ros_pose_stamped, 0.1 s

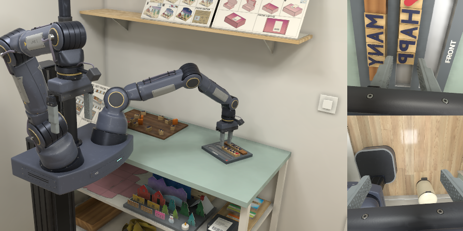R 388 -402 501, 0 0 -100, 0 -100 0, 110. L 422 639 50, 1 0 -100, -44 -90 0, 38. Base. Camera 1079 -1089 892, -46 81 -36, 86 51 5
right_pose: {position: {x: 0.3878, y: -0.4017, z: 0.5006}, orientation: {x: -1.000, y: 0.000, z: 0.001, w: 0.000}}
right_gripper: {position: 0.1100}
left_pose: {position: {x: 0.4220, y: 0.6394, z: 0.0505}, orientation: {x: -0.974, y: 0.225, z: -0.002, w: 0.001}}
left_gripper: {position: 0.0379}
base: {forward: 0.0000, left: 0.0000, turn_left: 0.000}

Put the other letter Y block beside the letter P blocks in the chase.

right_pose: {position: {x: 0.3877, y: -0.4019, z: 0.5006}, orientation: {x: -1.000, y: 0.000, z: 0.001, w: 0.000}}
left_pose: {position: {x: 0.4073, y: 0.6413, z: 0.0706}, orientation: {x: -0.980, y: 0.198, z: -0.002, w: 0.000}}
base: {forward: 0.0001, left: 0.0000, turn_left: 0.000}
